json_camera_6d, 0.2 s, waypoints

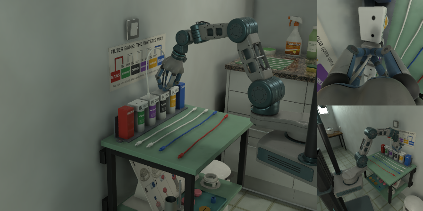R 27 -90 1881, -36 82 44, 20 53 -82, 7, tips 0 -12 156, 12 0 157, 0 14 157, -15 0 157. Camera 719, 1 -94 -34
{"arm": {"position": [0.027, -0.090, 1.881], "rotation": [0.913, 0.203, 0.354, 0.202, 0.530, -0.823], "gripper": 0.007, "thumb": [0.000, -0.012, 0.156], "index": [0.012, 0.000, 0.157], "middle": [0.000, 0.014, 0.157], "ring": [-0.015, 0.000, 0.157]}}

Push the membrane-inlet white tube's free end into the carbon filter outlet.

{"arm": {"position": [0.027, -0.091, 1.881], "rotation": [0.912, 0.204, 0.355, 0.201, 0.531, -0.823], "gripper": 0.006, "thumb": [0.000, -0.014, 0.156], "index": [0.014, 0.000, 0.157], "middle": [0.000, 0.016, 0.157], "ring": [-0.017, 0.000, 0.157]}}
